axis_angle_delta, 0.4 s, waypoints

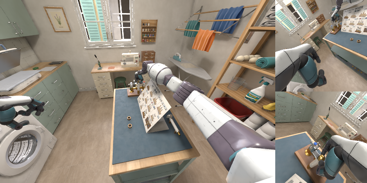R 984 -190 189, -1 -1 -100, 92 39 -1, 9, tips 24 35 132, 27 76 134, 9 54 90. L 483 421 343, -1 0 -100, -95 30 1, 17, tips 24 -32 133, 25 -85 135, 8 -54 93. Base. Camera 125 -16 707, 79 -15 -59, -18 -98 0

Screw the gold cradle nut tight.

right position: -0.3 -0.1 0.1; rotation: 0.00 -0.01 -1.00 34.8; gripper: 0.0; thumb: 0.0 0.4 -0.1; index: 0.0 -0.4 -0.1; middle: 0.0 0.0 -0.2
left position: 0.0 0.0 0.0; gripper: 1.7; thumb: 0.0 -0.1 0.0; index: 0.0 0.0 0.0; middle: 0.0 0.0 0.0
base: 0.0 0.0 0.0
